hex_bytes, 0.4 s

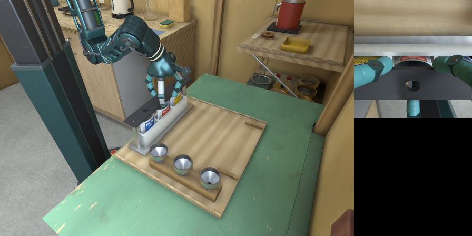R -56 413 605, 1 100 0, -89 0 -45, 62, tips 0 -37 151, 32 18 152, -38 22 153. Base. Camera 560, -2 64 76, 100 3 0

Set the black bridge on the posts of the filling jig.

806801889800800800AE8800800800800800800800800800800800800
